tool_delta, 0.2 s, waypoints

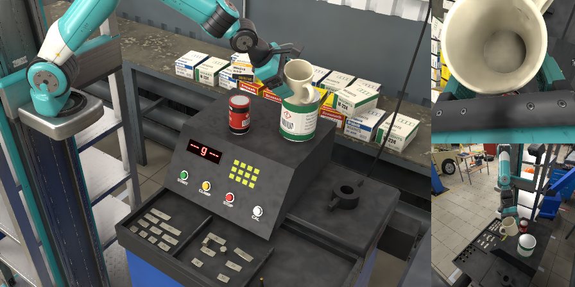R 187 571 1051, 66 74 12, -20 33 -92, 76. Camera 1021, 0 59 80, 100 1 0

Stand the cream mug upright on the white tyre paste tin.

R500466509503499465490
